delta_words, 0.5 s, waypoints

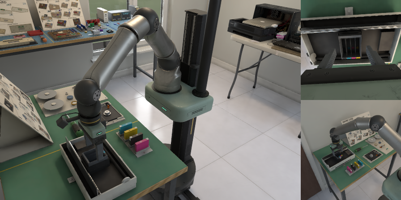R -172 583 624, 0 100 0, -60 0 80, 77. Camera 677, 2 52 85, 100 -3 0

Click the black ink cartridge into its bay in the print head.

R right 68 up 11 away 63 ccw 44
